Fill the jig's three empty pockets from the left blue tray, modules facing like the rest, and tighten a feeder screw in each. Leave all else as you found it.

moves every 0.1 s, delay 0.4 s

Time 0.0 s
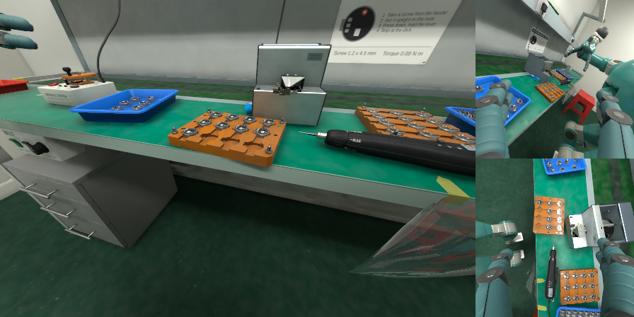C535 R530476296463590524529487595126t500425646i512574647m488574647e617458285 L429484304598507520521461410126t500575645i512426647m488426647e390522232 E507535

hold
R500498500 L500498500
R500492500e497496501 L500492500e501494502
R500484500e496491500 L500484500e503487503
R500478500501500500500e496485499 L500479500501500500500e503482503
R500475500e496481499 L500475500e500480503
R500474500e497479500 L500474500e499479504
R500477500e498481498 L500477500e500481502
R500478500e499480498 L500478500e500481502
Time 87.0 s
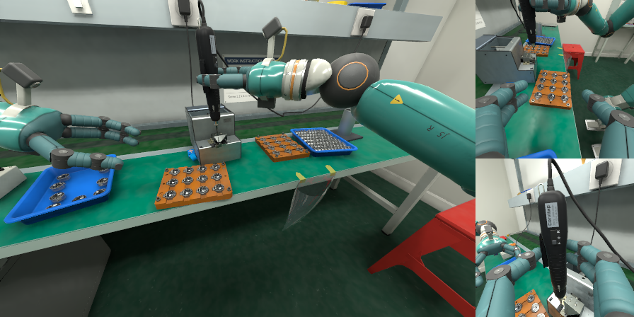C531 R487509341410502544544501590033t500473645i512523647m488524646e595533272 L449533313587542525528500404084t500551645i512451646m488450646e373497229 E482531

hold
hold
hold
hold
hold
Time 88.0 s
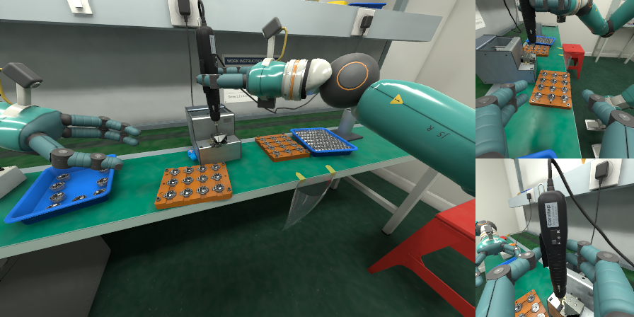C531 R487509341410502544544501590033t500473645i512523647m488524646e595533272 L449533313587542525528500404084t500551645i512451646m488450646e373497229 E482531

hold
hold
hold
hold
hold
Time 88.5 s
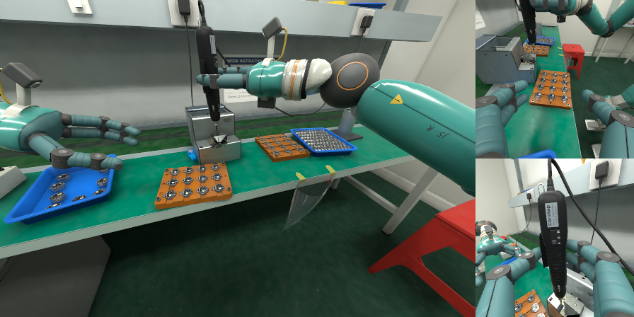C531 R487509341410502544544501590033t500473645i512523647m488524646e595533272 L449533313587542525528500404084t500551645i512451646m488450646e373497229 E482531

hold
hold
hold
hold
hold
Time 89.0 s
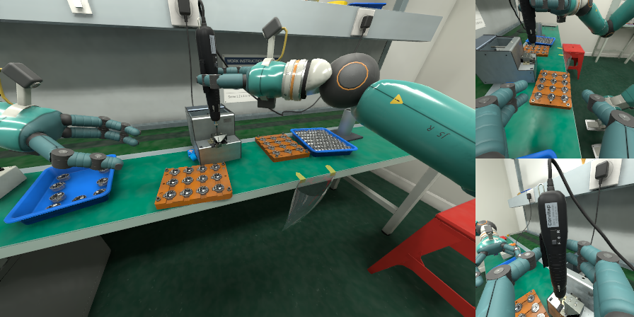C531 R487509341410502544544501590033t500473645i512523647m488524646e595533272 L449533313587542525528500404084t500551645i512451646m488450646e373497229 E482531

hold
hold
hold
hold
hold
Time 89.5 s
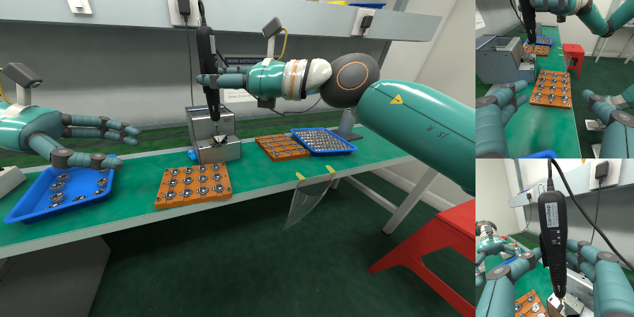C531 R487509341410502544544501590033t500473645i512523647m488524646e595533272 L449533313587542525528500404084t500551645i512451646m488450646e373497229 E482531

hold
hold
hold
hold
hold
